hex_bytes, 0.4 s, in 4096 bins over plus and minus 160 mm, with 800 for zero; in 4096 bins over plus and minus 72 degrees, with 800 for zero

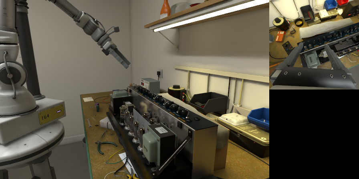R -40 64 825, 67 74 2, -7 9 -99, 80. Camera 404, -1 23 97, 100 3 0

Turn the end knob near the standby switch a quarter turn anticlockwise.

7C480C7A080082780A00F
